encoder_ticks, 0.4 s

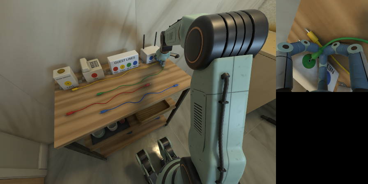R joints 23 18 87 0 32 -126, 605 -267 18, 42 -27 -86, -17 91 -37, 7, tips 0 -16 132, 7 6 130, -7 7 130. Torso joints 22. Base. Camera 91 176 460, 56 -28 -78, -44 -90 0
2315,2255,3035,2042,2417,616,7,0,-16,132,7,6,130,-7,7,130,22,0,0,2048

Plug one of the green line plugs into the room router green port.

2310,2267,3010,2036,2429,625,0,0,-7,127,0,0,125,-2,1,126,22,0,0,2048
